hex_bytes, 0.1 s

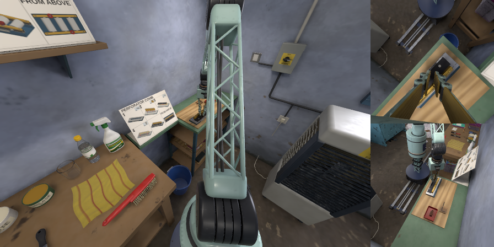R 152 658 916, 0 100 -1, -99 0 11, 14. Base. Camera 1600, 0 65 76, 100 0 0

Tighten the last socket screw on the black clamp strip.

7B67B87FC7FF7FB62CEAE800800800
